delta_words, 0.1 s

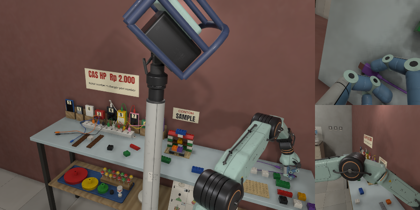R 776 822 982, 36 91 -19, -79 40 46, 24, tips 0 27 100, 15 5 130, -15 7 131. Base. Camera 829, 1 39 92, 100 -4 0

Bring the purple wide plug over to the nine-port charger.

R up 10 tipaway 0 close 15t500500500i492500496m509499495
